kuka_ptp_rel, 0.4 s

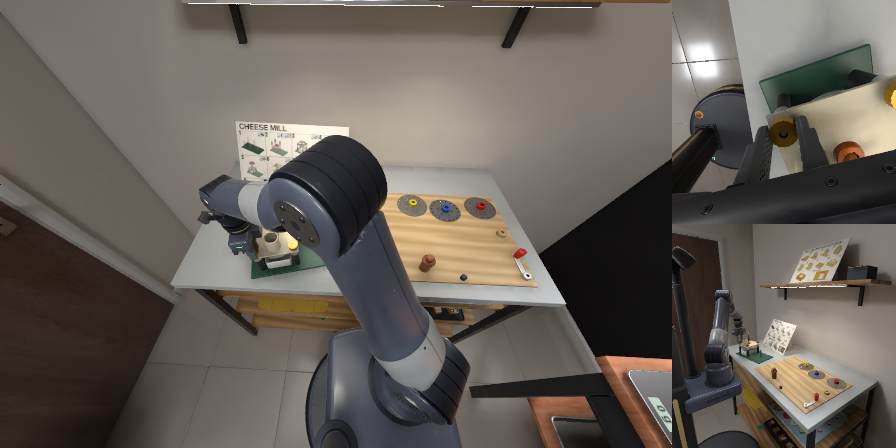R joints -54 39 76 0 65 133, 351 404 122, 0 -1 -100, 98 20 0, 27. Torso joints 521. Base. Camera 16 157 680, 62 2 -78, 3 -100 0

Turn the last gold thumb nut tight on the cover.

PTP_REL {A1 0.06, A2 0.12, A3 -0.16, A4 0.05, A5 0.21, A6 30.18}
GRIP(17.3)
